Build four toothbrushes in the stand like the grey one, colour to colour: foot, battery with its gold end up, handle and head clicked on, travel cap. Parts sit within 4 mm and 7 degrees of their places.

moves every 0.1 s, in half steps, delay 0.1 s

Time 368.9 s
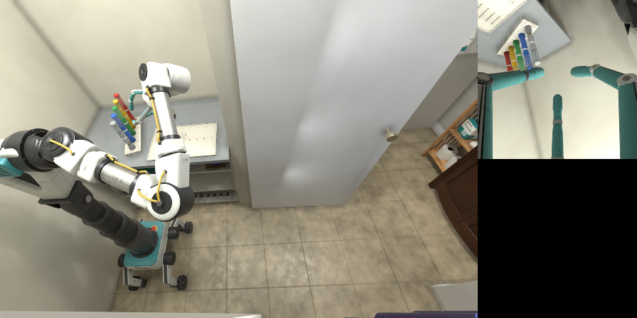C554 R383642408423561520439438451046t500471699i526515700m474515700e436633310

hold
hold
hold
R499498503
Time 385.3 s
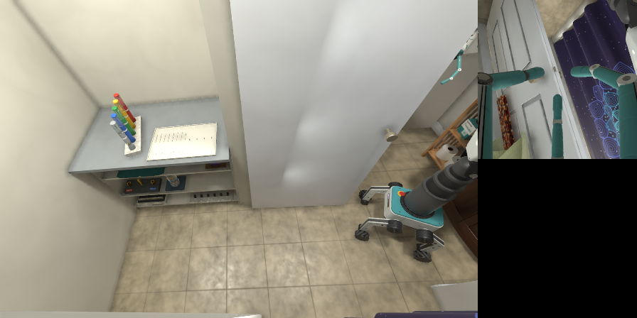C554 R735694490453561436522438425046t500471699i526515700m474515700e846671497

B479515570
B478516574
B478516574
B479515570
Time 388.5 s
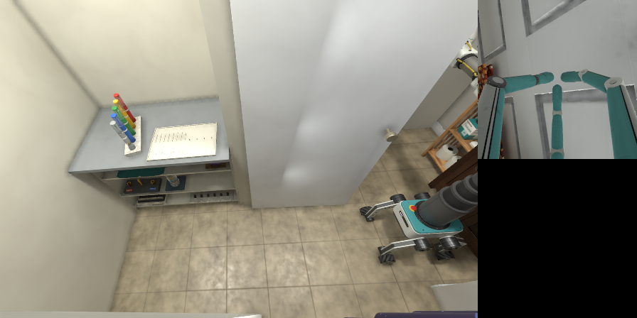C554 R630717463447543427547443433012t500487700i511506699m489506699e759673520

R493500429501504502500
R501498428501506502500
R503498418501506502500
R501500403503506503500
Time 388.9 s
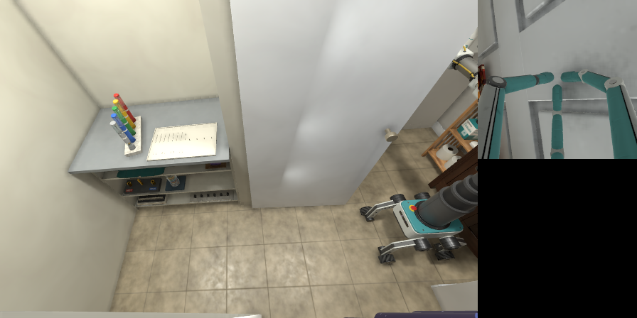C554 R628718452445543428546443431011t500487700i510504699m489506699e757674520

R497500379503506503500i502505502m499503501
R492500359503508503500i503508503m499505502
R488498359502508504500i504508503m499507502
R487496366502508504500i505507503
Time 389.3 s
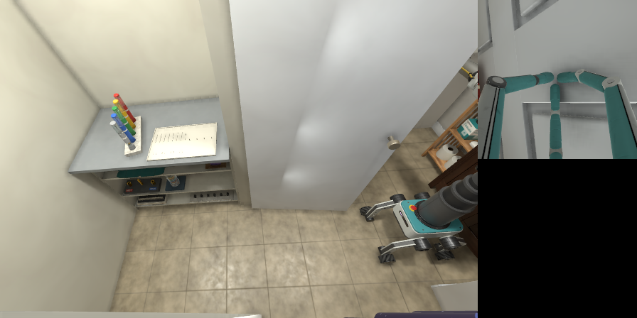C554 R626719436441543432543445428009t500487700i508504698m490504699e751675520

R485494378502508504500i506506502m499505501
R482494381502508504500i502502501m500501500
R477494383500508504500i499498499m500498499
R470496378501508506500i498497499
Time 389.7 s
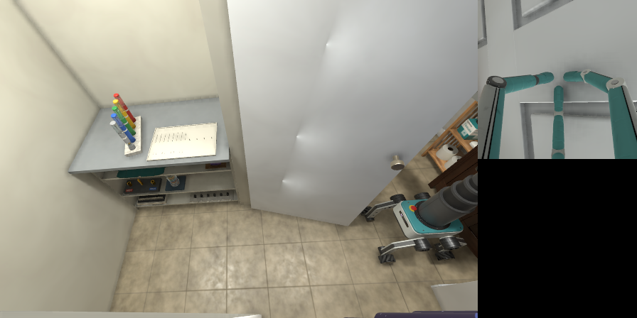C554 R623719415438544435541447426016t500487700i513510701m489509700e738681517

R463496372501508506500
R455496364502510505500i499500500
R447496360502510504500m499503502
R438496359502510504500m499504502e367566412
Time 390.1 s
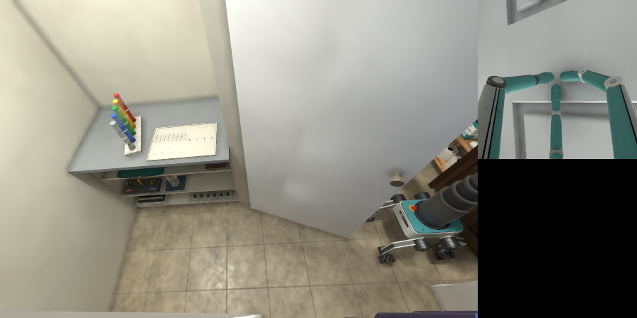C554 R616718396434543438539449423011t500487700i511505699m490503698e719692509

R435496363502510504500m499505502
R430496367504510505500m499505502
R428496372504510505500m498505502
R422496377504510505500m498506502
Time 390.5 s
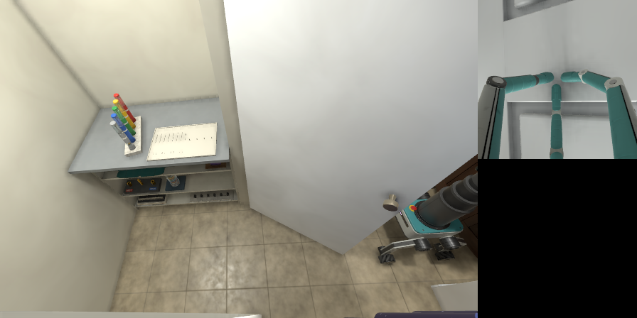C554 R607718377431542442536450421012t500487700i511507699m490504699e702699496

R416496380504510505500
R411496384504510505500
R409496387506510504500m497506502e422506373
R409498398505510502500e434498380
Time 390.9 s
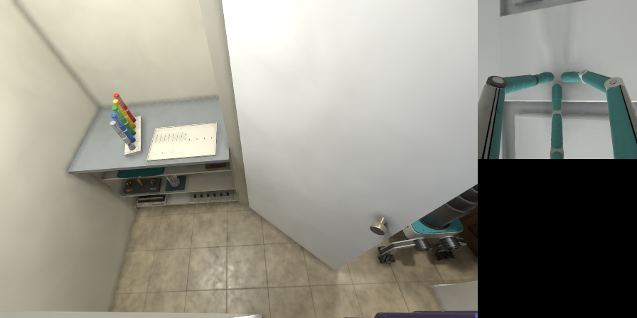C554 R591718355426542447532452418012t500487700i511507699m490505699e682705470

R415496411503510503500m497506501e445492391
R426498428503508503500m496505501
R437496442503506503500m498502500
R457496462m501497499
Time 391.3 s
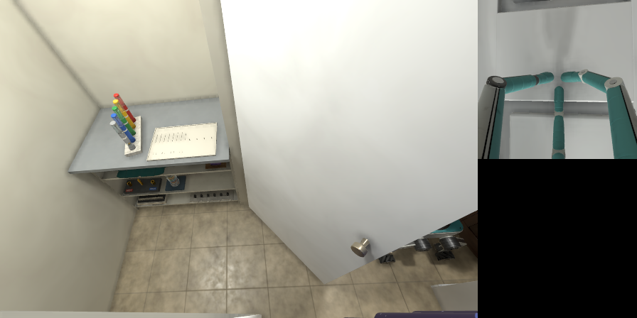C554 R578718342424543451528454416015t500487700i511507699m487511701e675704456

Rm502496499
hold
Rm501498500
hold
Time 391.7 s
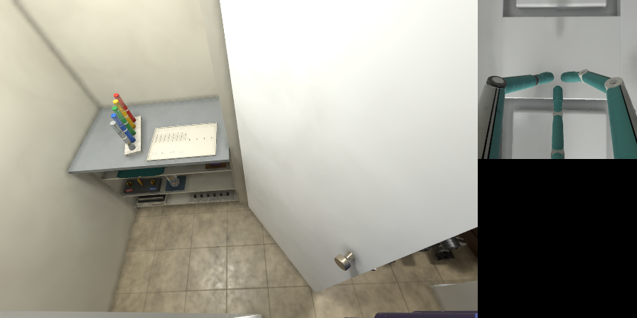C554 R572718338423543453527455415013t500487700i511507699m488507700e673703450

R502498499500502500500
hold
hold
hold
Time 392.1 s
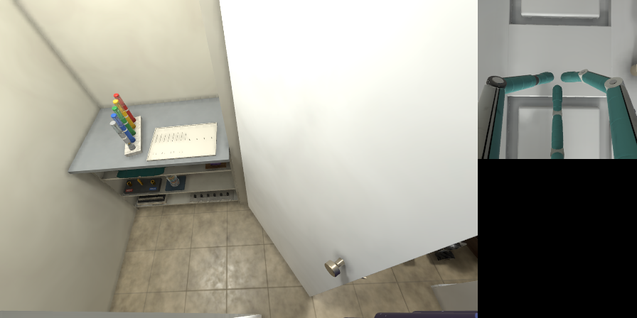C554 R572718338423543453527455415013t500487700i511507699m489506700e673703450

hold
hold
R504498498
hold
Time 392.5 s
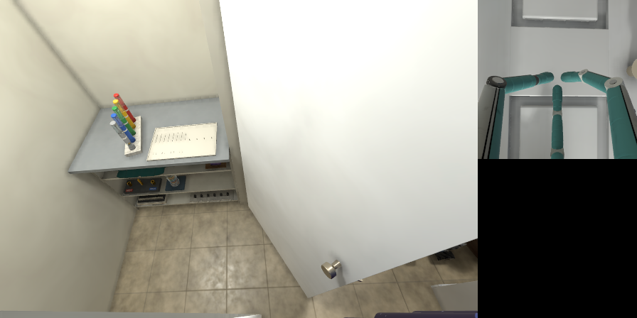C554 R572718338422543453527455415013t500487700i511507699m489506700e673703450

hold
R504498498
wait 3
R504496498
B501500500
R506496499 B502500500
R508498499 B503500500
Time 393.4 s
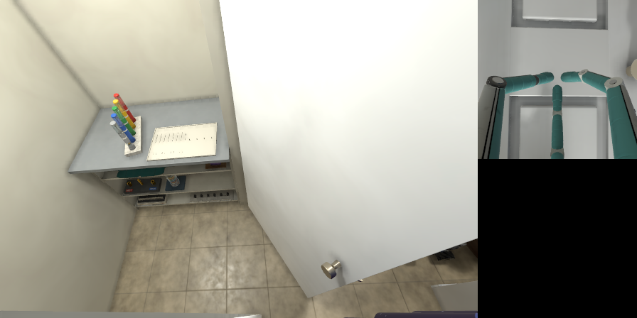C554 R572718338422543453527455415013t500487700i511507699m489506700e672703450

R513498499 B504500500
R516498497 B506500500
R519498498 B507500500
R520500500 B508501499
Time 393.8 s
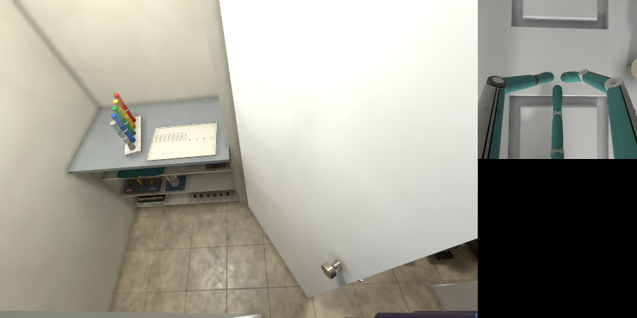C554 R572718338422543453527455415013t500487700i511507699m489506700e671704450

R522498501 B508501499
R526498499 B510501500
R528498499 B511501500
R530498500 B512501500
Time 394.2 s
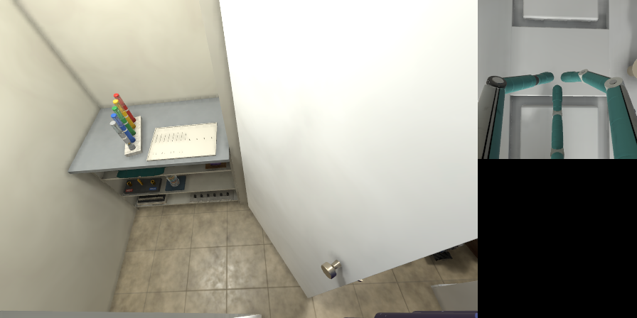C554 R572718338422543454527455415013t500487700i511507699m489506700e668705452

R533498501 B512501499
R538496501 B513501499
R538498501 B514501499
R539498500 B515501500
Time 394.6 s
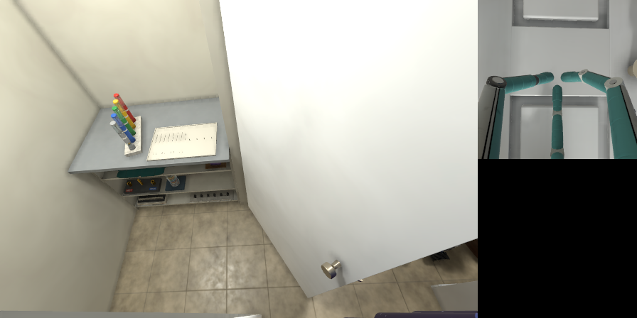C554 R572718338422543454526455415013t500487700i511507699m489506700e665706453

R540500502 B516501500
R542498501500498500500 B516501499
R544500500 B516501499
R544498500 B517501500
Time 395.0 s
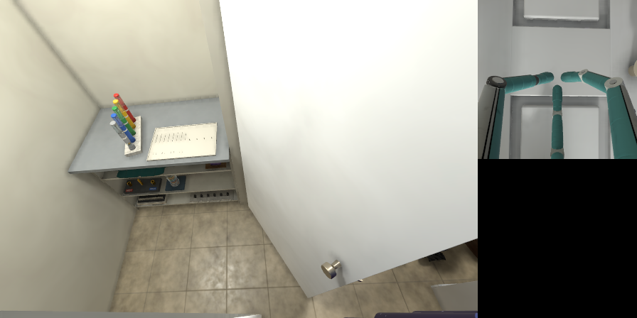C554 R571718339422543454527455415013t500487700i511507699m489506700e659707455

R547498501 B518501500
R545498502e509504516 B518501499
R547498501e509504516 B517501499
R548498500e508504514 B517501499
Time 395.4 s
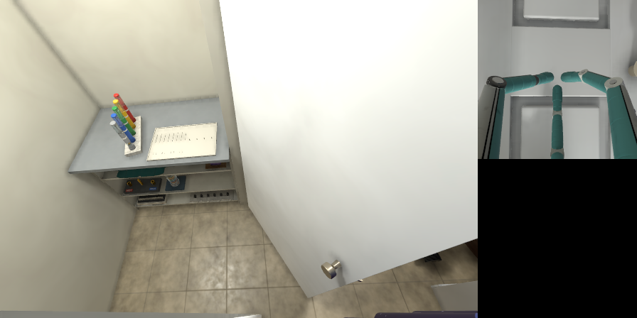C554 R571718339422543453527455415013t500487700i511507699m489506700e653709457

R548498500e508506514 B518502499
R547498501e508508514 B518502499
R546498499e507508512 B518501500
R548498499e509508511 B517501500
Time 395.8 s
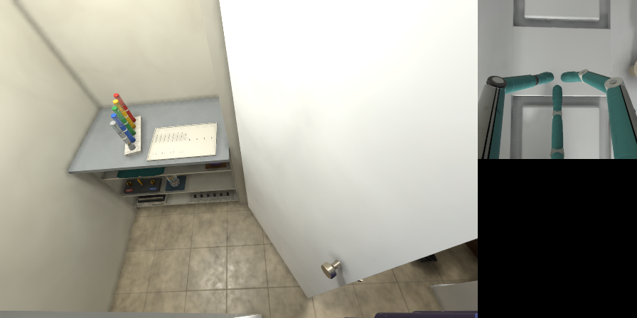C554 R571718339422543453527455415013t500487700i511507699m489506700e647710458

R547498501e509508511 B517501499
R545498502e509508511 B517501499
R544498500e509508509 B517501499
R542500501e507508510 B516502500
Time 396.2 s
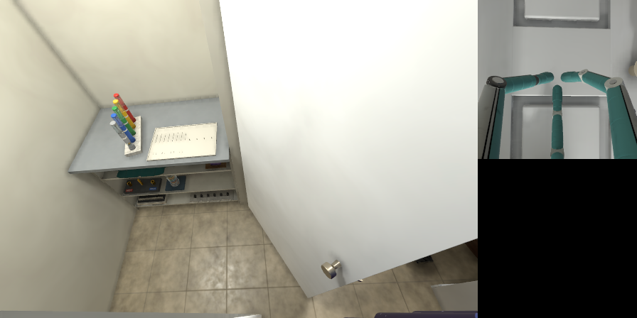C554 R571718339422542454527455415013t500487700i511507699m489506700e641711459

R539498500 B515502500
R539498500 B514501500
R537496499 B513501499
R536498502 B513501499
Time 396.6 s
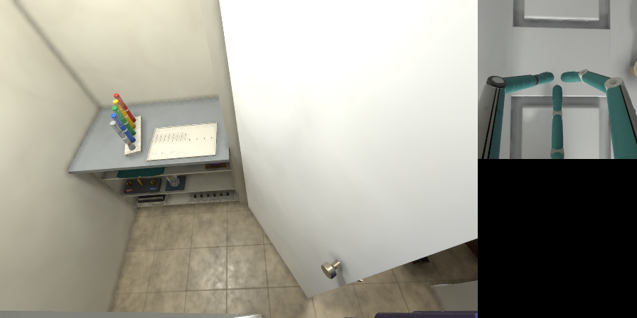C554 R572718339422543454526455415013t500487700i511507699m489506700e636712459

R533498501 B512501499
R530498500 B511500500
R529498500 B510500500
R528498499 B509501500
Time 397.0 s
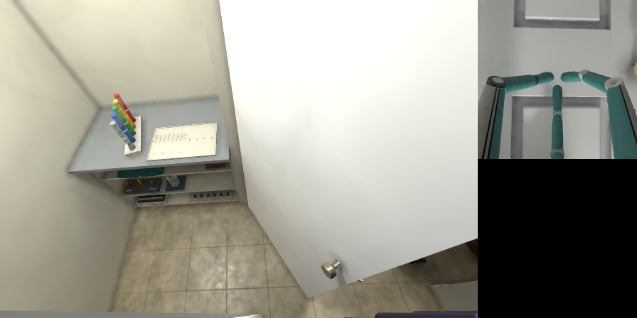C554 R572718339422543454526455415013t500487700i511507699m489506700e633713459

R522500499 B508501499
R521498497 B507501500
R519498498 B506500500
R515498500 B505500500
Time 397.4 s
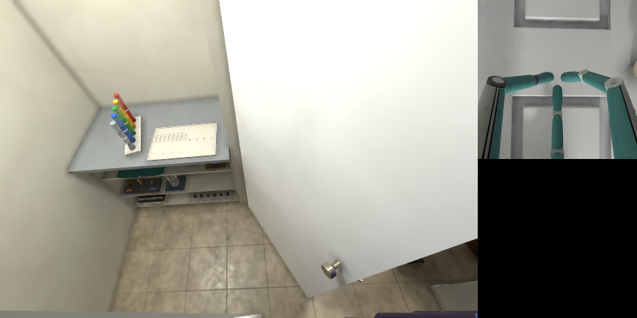C554 R572718339422543454526455415013t500487700i511507699m489506700e629714458

R513498499 B504500500
hold
hold
R505496498
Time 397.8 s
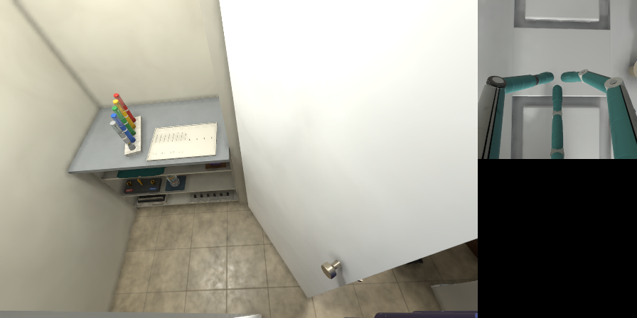C554 R572718339422543454526455415013t500487700i511507699m489506700e628715458

hold
hold
R493498488
R481500478
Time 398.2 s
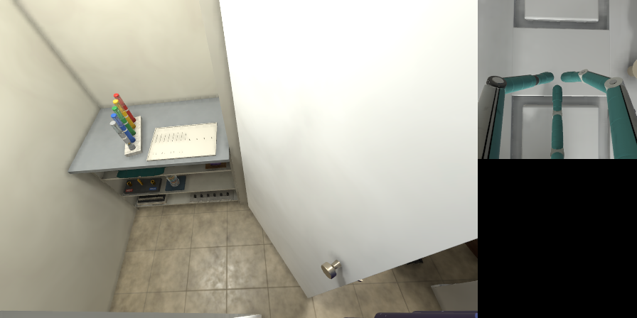C554 R572718339422543454526455415013t500487700i511507699m489506700e628715458

R470500467
R463500466501502502500
R458498464501504502500
R453498462501504502500
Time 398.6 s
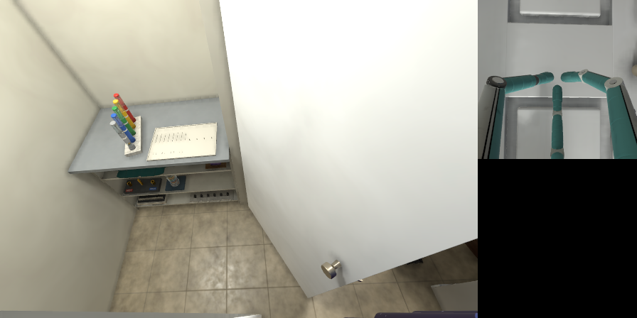C554 R566718334422542455526456414013t500487700i511507699m489506700e626714453

R448498462503504501500
R449498464503504501500
R450496465503504501500
R451496467501504502500e484488463
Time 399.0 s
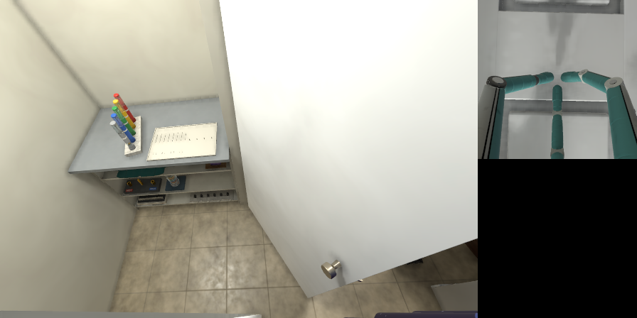C554 R557718329420543457524457413013t500487700i511507699m489506700e622713446

R448496466501504502500e484486463
R441500465501506502500e483486462
R430502461503506501500m493504503
R423502460503506501500m491506504
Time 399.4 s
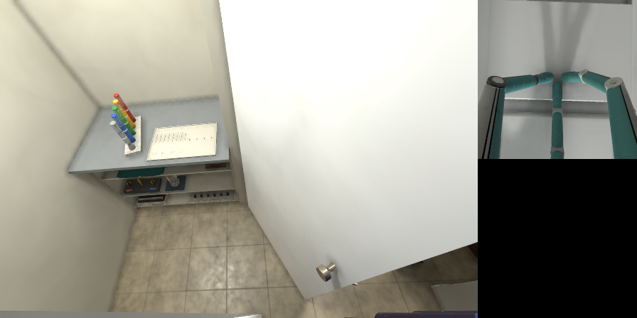C554 R548718324419542460522457412008t500487700i511507699m495503697e620711439

R419500459503506501500m490506504
R417498460503506503500m491505504
R413496462503506503500
R412496465503506503500m493504503
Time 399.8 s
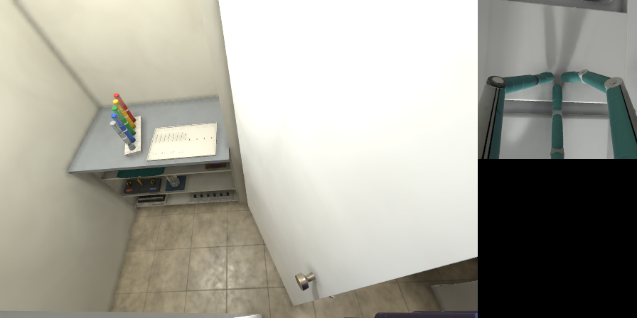C554 R534719317417543463519459411013t500487700i511507699m489506700e617708429

R413496466503506503500e488474442
R415496470503506501500
R421496474503506501500
R425496479503506501500m496503500
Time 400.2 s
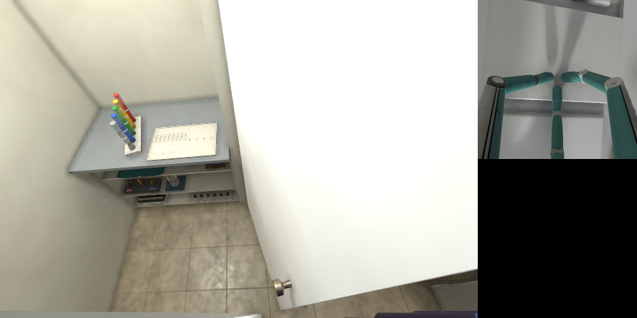C554 R521719313416543466516461409015t500487700i511507699m487508701e615705422

R431496482501506502500
R439498485501504502500m501500499
R444498488501504502500m504497499
R449496490503504501500m505497499
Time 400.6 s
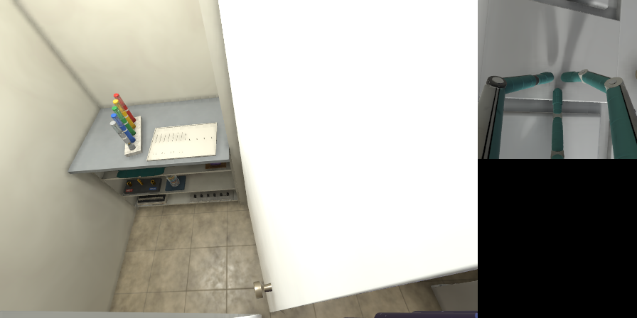C554 R508718311415542470513462409016t500487700i511507699m485509700e614701411

R452496491503504501500
R457496491
R460498494501504502500
R463500495
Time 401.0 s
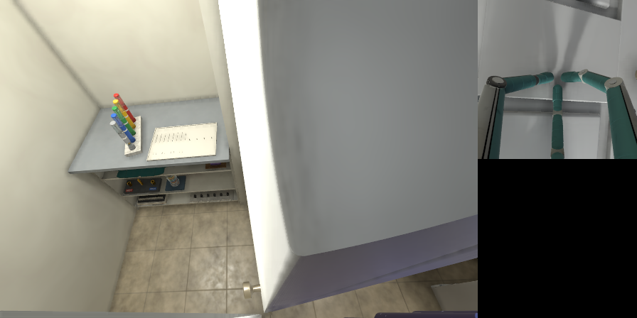C554 R500718310414542472512463408012t500487700i511507699m490506699e615699404

R464500494
R467498495503502501500
R470496496m498500500
R472496495503502501500m498500501
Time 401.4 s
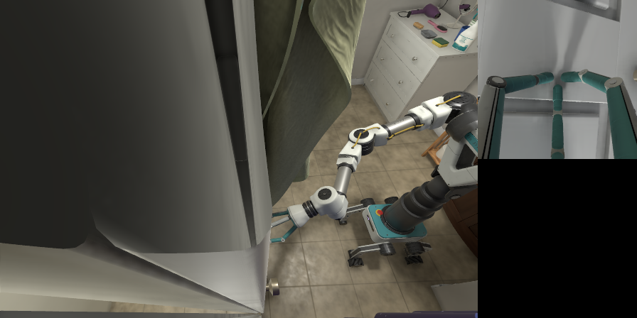C554 R495718309413542473511463408011t500487700i511507699m491506698e615698400

R468500497m495501502
R460500498500504500500m494502503
R458500499m493502503
R462500499m492502504
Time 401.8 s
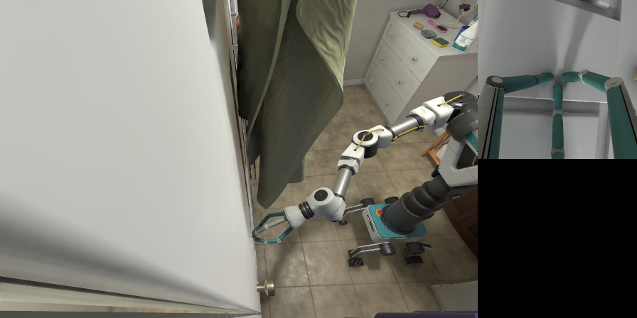C554 R491718309413543475509463407010t500487699i511507699m493505698e616695393

R464500498501500502500m491503504
R467498499m490503504
Rm489504504
Rt500503500i494496498m499499501
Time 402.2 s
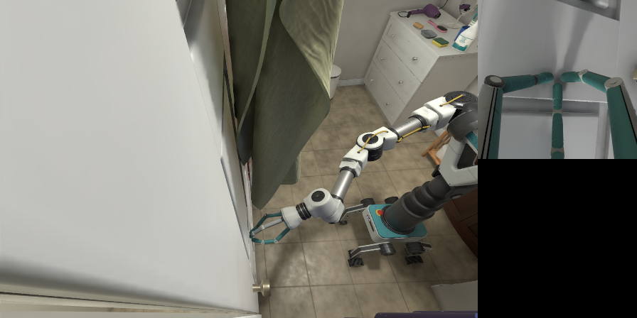C554 R489718308413543475508463407010t500486698i511507699m494504697e618694388

R497506497500500500500t500510497i485491494m510494497
Rt500517494i478487489m518489492
R498504495t500517495i480489490m518489491
Ri481491491
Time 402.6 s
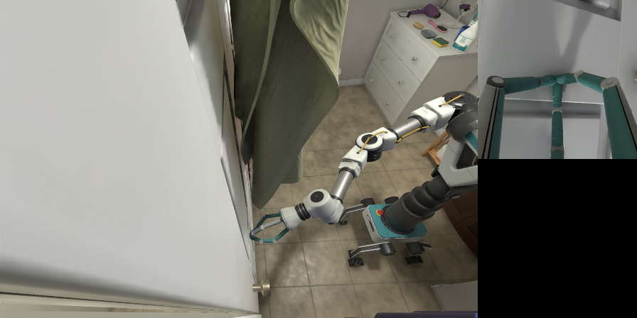C554 R488719308413543476507463407000t500493696i505501697m497501696e617694388

hold
R501498497
Rt500512496
R504498498i482491491m516491492
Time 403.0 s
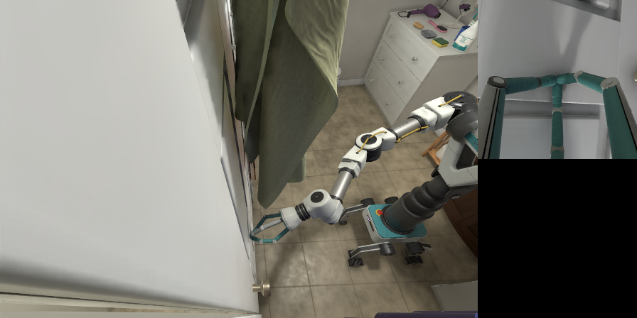C554 R489719308413543475508463407000t500494696i505501697m497501696e617694389

R506498499m515491492
Rt500492504i508506503m490505504
hold
R504498500m491504503
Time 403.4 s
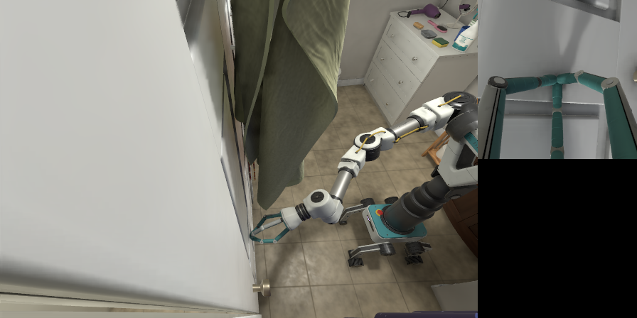C554 R489719308413543475508463407002t500491698i507503698m495503697e617695390

Rt500496501m492504502
Rm492504503
Rt500497501m491505503
R508494503t500491501i505503500m485508503
R520488506t500484501i510506500m478512503
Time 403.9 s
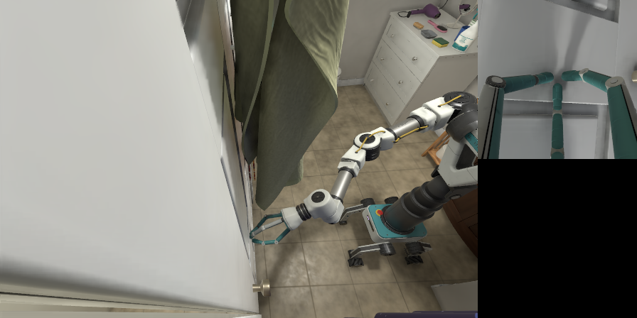C554 R489719308413543475508463407012t500486699i513507700m492505698e617695391

R531482510t500480500i513508500m472515502
R538478512t500485500i514509500m469516501
R550472515t500493499m476512499
R566468517m496502500
